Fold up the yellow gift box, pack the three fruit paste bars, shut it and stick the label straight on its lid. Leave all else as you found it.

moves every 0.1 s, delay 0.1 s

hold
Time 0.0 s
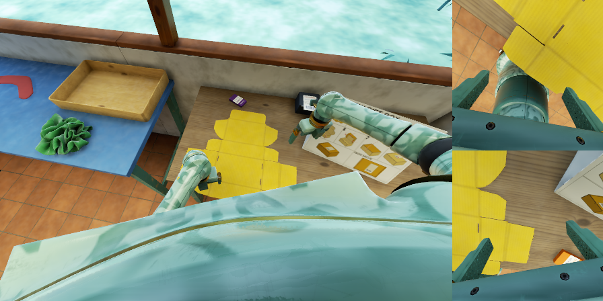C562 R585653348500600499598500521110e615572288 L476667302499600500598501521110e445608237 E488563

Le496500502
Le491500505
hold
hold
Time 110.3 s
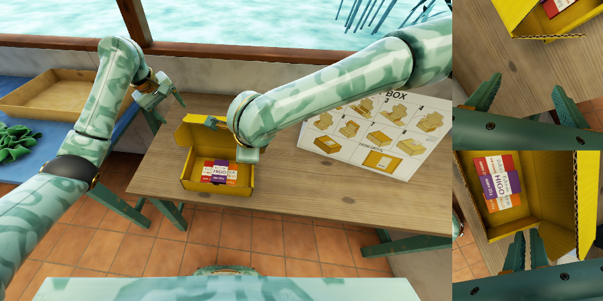C552 R516590328502591542505458591006e582513306 L454588367527594521426534442076e416573297 E500552

R551497501498483499515
R547497510498481498500
R538497519498479498516
R520497528498480499500
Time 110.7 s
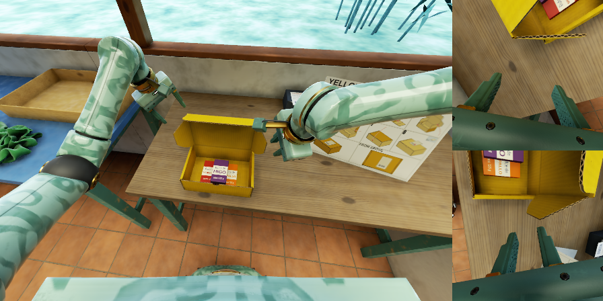C552 R538589329493592538482461590029e610519293 L454588368527594521426534442076e416573298 E500552

R505496535498481499514 L501500498
R495497538498482499500 L509500490
R490497536499483499512 L518500481
R483499527500486499500 L523500477
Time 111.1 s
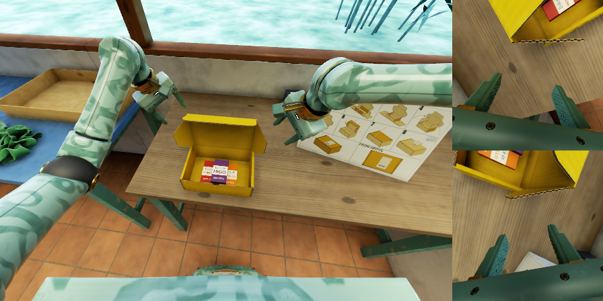C552 R542588344483594531456465583059e613523291 L456588366527594522426534442076e416574297 E500552

R475500517500489500505 L522501478
R469503503500493500500 L513501486e503505498
R469504493
R481503492 L501499499
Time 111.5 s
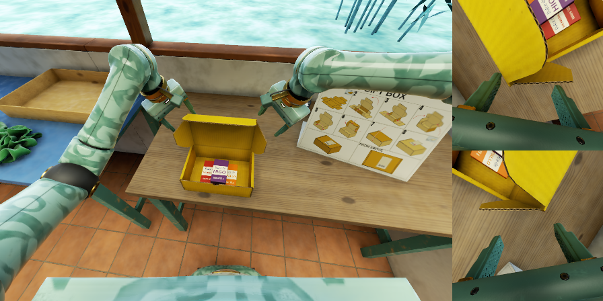C552 R532588352479594527443466574076e604524298 L464589358526594522426534442076e416577295 E500552

hold
R500500498
hold
R499499499
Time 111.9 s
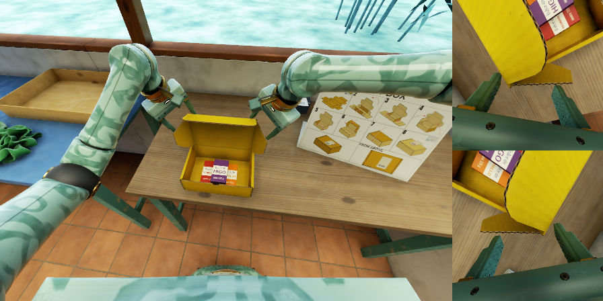C552 R527589350479594527442465574076e601524300 L464588358527594522426534442076e416577295 E500552

R496500499 L504500499
R492500499e492495504 L511500498
R484501498e487495507 L518500495
R477501497 L521501492
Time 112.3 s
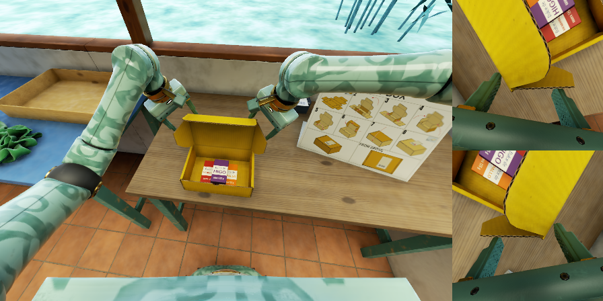C552 R526589349479594527443466574076e600523300 L466589357527594521426534442076e417577295 E500552

R479503493 L518503487
R484505488 L512505483
R489508481 L506509479
R493511478 L502512477499500499500e494513486
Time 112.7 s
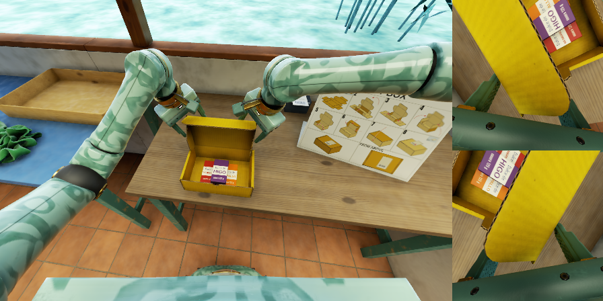C552 R517591346479594527442466574076e594523303 L474590352526594522426534442076e419578295 E500552

R495514478 L499514478
R496517480 L498517480
R498520483 L499520483
R498521486 L499523485
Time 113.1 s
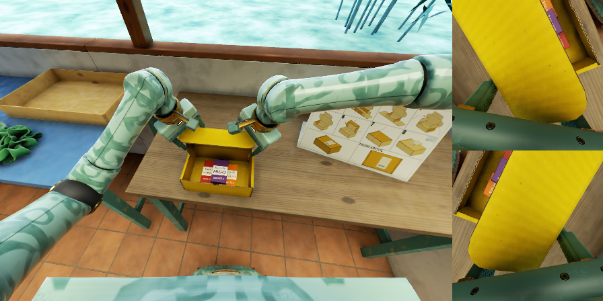C552 R515597338479594528442465574076e593525304 L473596344527594522426535442077e416585289 E500552

R499523488 L498525487e502519481
R499524490 L498526490
R500525492 L498527493
R500523494 L499525495
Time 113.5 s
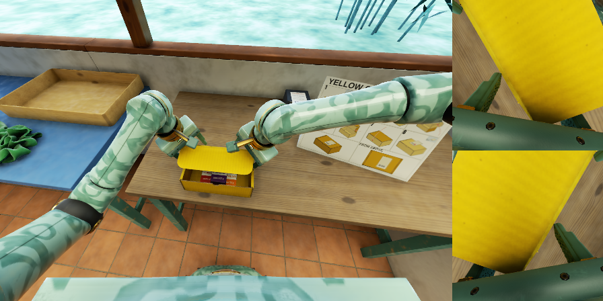C552 R514607332479594527442465574076e593531305 L473606338528594522426535442077e416592280 E500552

R501515497 L499516497
R502503500 L498504500
R508486505499500500497 L493487506
R514471508500500500490 L487471512e491483518
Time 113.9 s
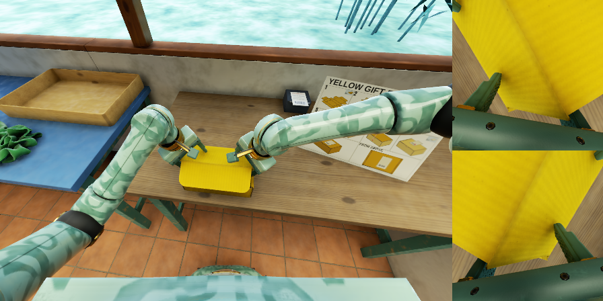C552 R515613331479594527443465574076e593535305 L472612337527594521426535442076e416595276 E500552

R518461508 L484461513e486475523
R518459506499501500511 L482459511501500499500e483473521
R512455503497505499500 L478464515504499495500e485484508
R503454500495510498514 L475471520508498489490e492500495
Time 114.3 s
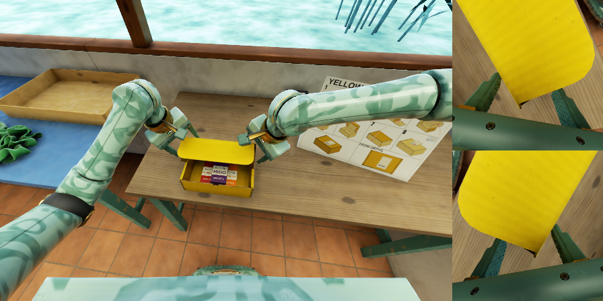C552 R521601334479594527443465574066e600526300 L467600341527594522426535442076e410586284 E500552

R491458497492517498500 L473484525513496483500
R481465495490523497517 L472495528516495480482
R473476496488526496500 L470500529518494479500
R467489498488526497500 L471501526517494481482
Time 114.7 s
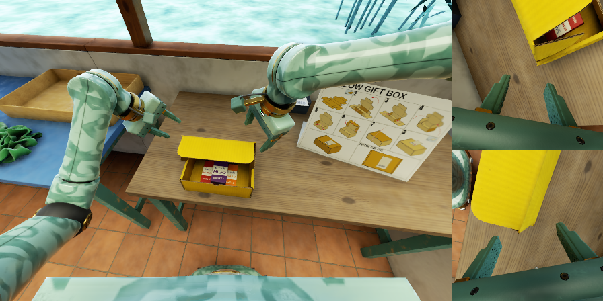C552 R519581333488597521462476589083e593510301 L454590352547580538440560447048e411592278 E500552

R462499499488526497500 L481502517511496488500
R461506499489525497500
R467514499491520498500 L499500501
R476518499494514499500
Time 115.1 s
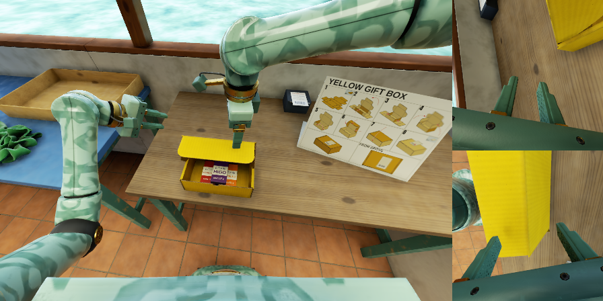C552 R504579333498600506499494600083e571505306 L446590359558563552456578456030e416598271 E500552

R488513499497507499500
L501500499
hold
R501499500
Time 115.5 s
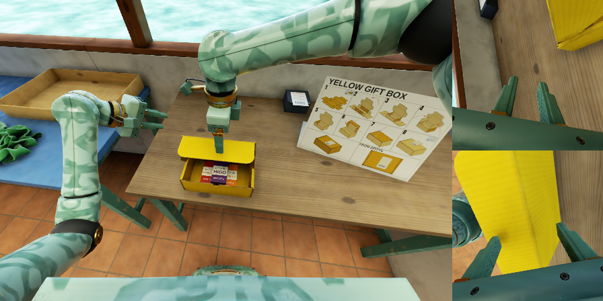C552 R497584333501600500512500599083e561508308 L446590359557563553456578456030e416598271 E500552

R500500500
R500505500e499500500
R500511498500501500491
R499517493
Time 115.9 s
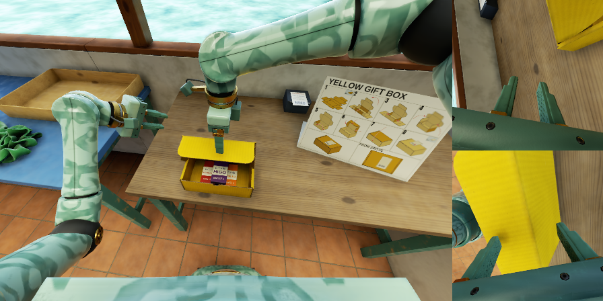C552 R497585333500600500512500599083e561508308 L446590359557563553456578456030e416598271 E500552

R498521487501500501496
R498524485
R499525486503500499496
R499525489507500498500
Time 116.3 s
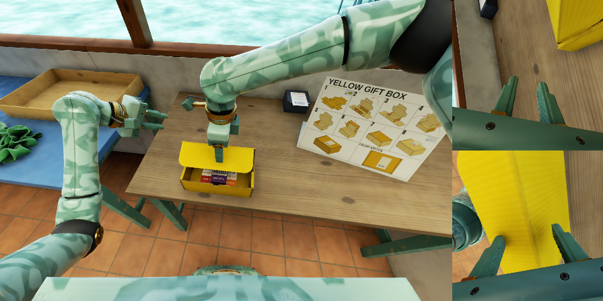C552 R496594328499600501513499599071e561511309 L446591360557563553456578456030e416598271 E500552

R499523492511500499493
R499518495515500499500
R500512498517500498495
R500508500518500497500
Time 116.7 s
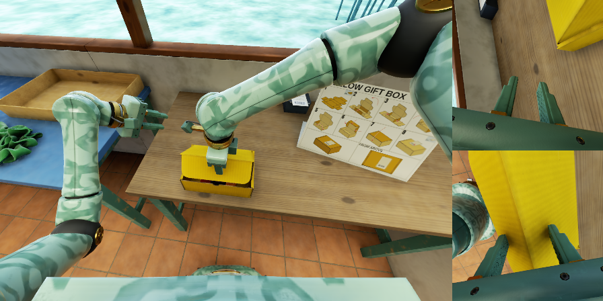C552 R496604325502599516513484598060e556512309 L446591360557563553456578456030e416598271 E500552

R500506500517500498492e475488493
R500504500511500499500e483493495 Le503502501
R500503499505500499500
R501509498509500498500e485505499
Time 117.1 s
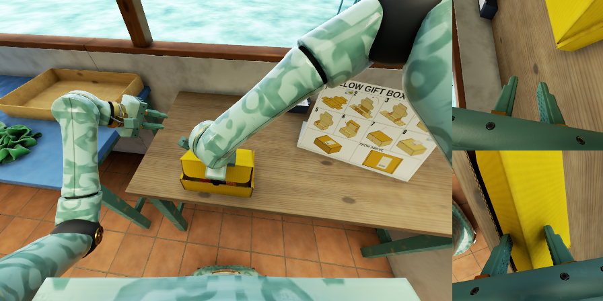C552 R496607324504592538512461591048e547507307 L446590359557563552456578455030e416598272 E500552

R501516495513500498504e481518502 L502500503501499499500
R499515493507500499500e493522505 L511503520505497494500e504502500
R499512493497500501508e507519507 L522506538509494489500e538506508
R499510493486500502500e519514507 L526506546511492487500e555506511
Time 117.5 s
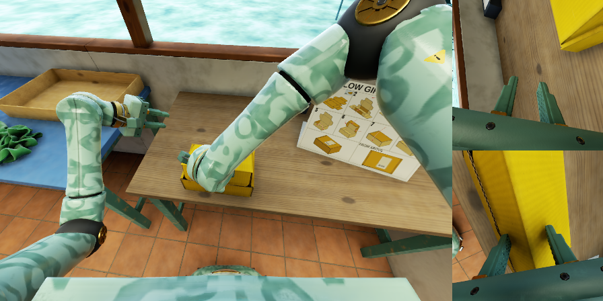C552 R496612323506586550511450586052e543513308 L449591363559559556460581457030e418598272 E500552

R500509492478500503504 L528506546512492486503e548501510
R499510491475500503500 L525506545513492487500e537496510
R499512492475500503500 L525506546513491487500
R499515495478500504500 L525507546512491487500
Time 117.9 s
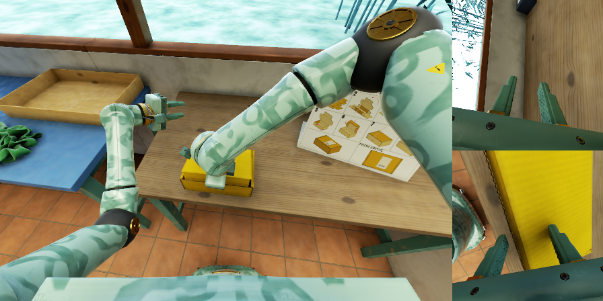C552 R495616320504597525512475596061e551519311 L460594383562536570481593469033e437599277 E500552

R500514497484500503500 L522506542511491488500
R500509498491500501500 L514504526507494492500
R500500499 L504501508
R500483500 L500499500501499500500
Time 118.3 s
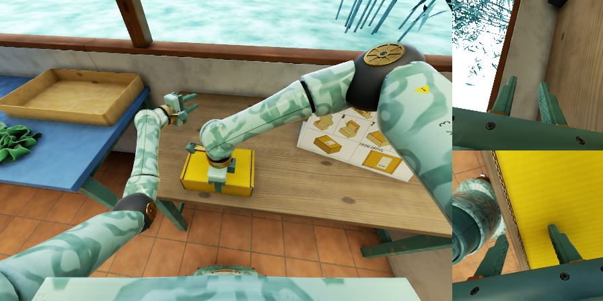C552 R495621318500600500513500599060e556528312 L469597399559515579499598482033e446593283 E500552

R500467502500500500492
R501459507
R502458514500500500484 L500499500
R503457520
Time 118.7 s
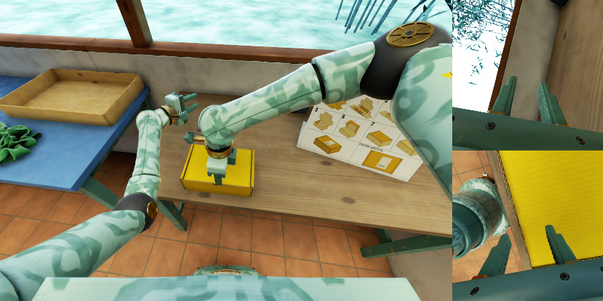C552 R495609319500600500513500599053e559520311 L469597399558514580500598483033e446593283 E500552

R503457523500500500464
R503457524
R503461522
R502475514
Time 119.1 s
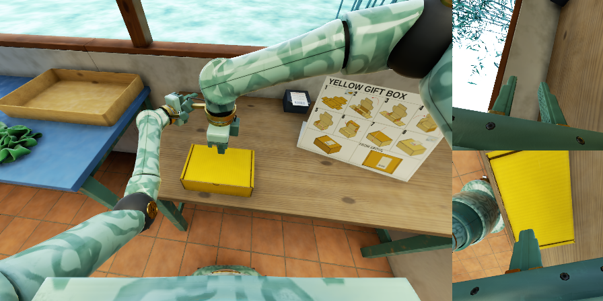C552 R497591329500600500513500599000e562512309 L469597399558514580500598482033e446593284 E500552

hold
hold
hold
hold
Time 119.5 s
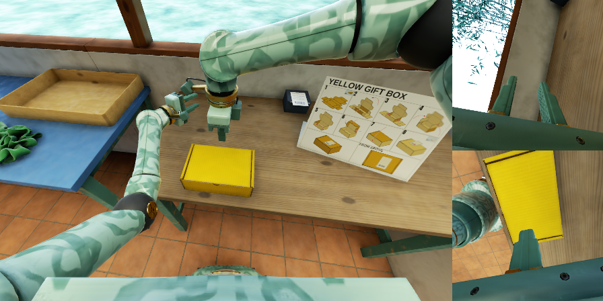C552 R497584333500600500513500599000e563509308 L469597399558515580500598482033e446593284 E500552

hold
R500500499
hold
R500500499
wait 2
B501498500
B503494499
B506487497
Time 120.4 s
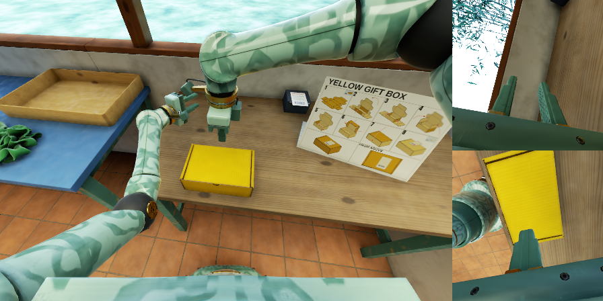C552 R497585333500600500513500599000e563509308 L469597400558514580500598483033e446593284 E500552

B509480495
B512474494
B515468493
B517463492
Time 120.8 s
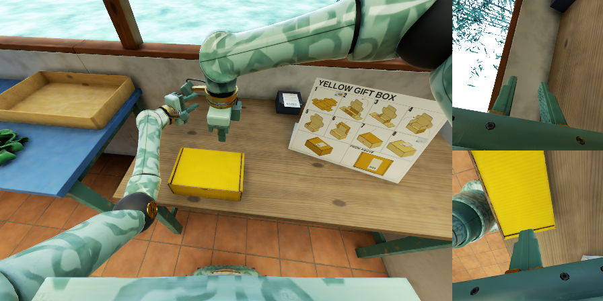C552 R497585333500600500513500599000e561509308 L469597399558514580500598482033e444593283 E500552

B519458491
R502500500 B521455490
B522452489
B523450489
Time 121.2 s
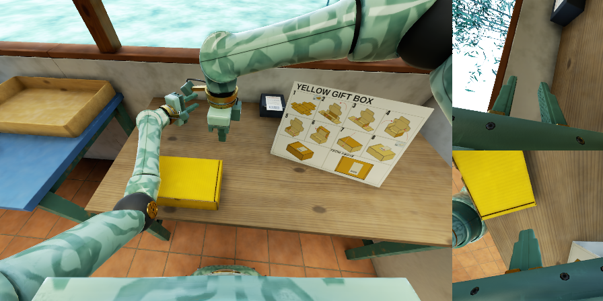C552 R497585333500600500513500599000e560509308 L469597400558514580500598483033e444593282 E500552

B523450489
B523450489
B522452489
B521454490
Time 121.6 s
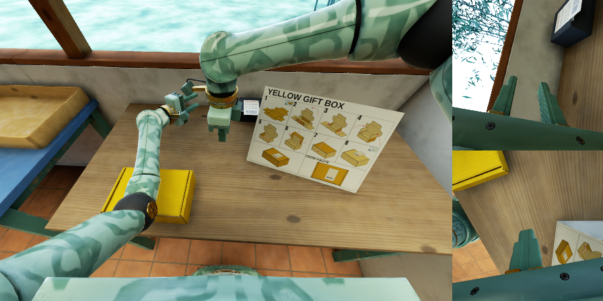C552 R497585333500600500513500599000e559509307 L469597399558514580500598482033e443593282 E500552

B520457490
B518460491
B516465492
B514471494
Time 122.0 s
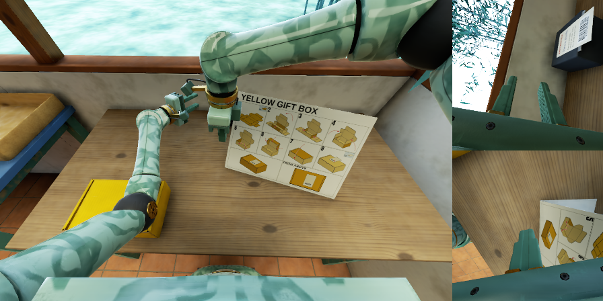C552 R497585333500600500513500599000e560509308 L469597399558515580499598482033e444593282 E500552

B511477495
B507484496
B505490498
hold
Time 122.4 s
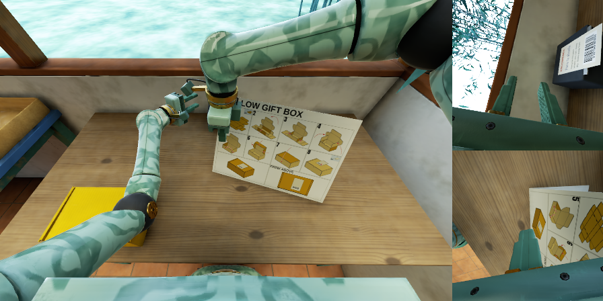C552 R497585333500600500513500599000e562509308 L469597399558515580499598482033e445593283 E500552

hold
hold
hold
hold
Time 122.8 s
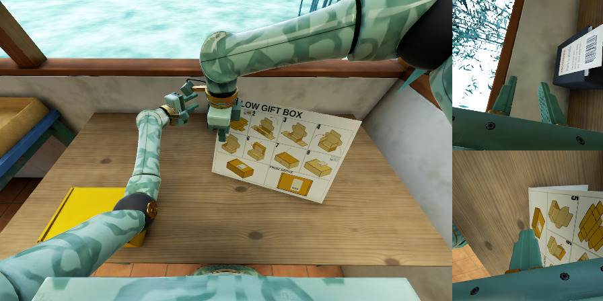C552 R497585333500600500513500599000e563509309 L469597399558514580500598482033e447593284 E500552

hold
hold
hold
hold
hold
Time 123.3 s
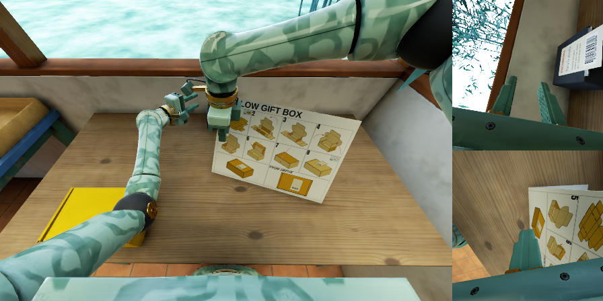C552 R497585333500600500513500599000e563509308 L469597399558514580500598482033e446593284 E500552

Le486502499
Le474503498
L500500499e472502498
L501500499e472500499
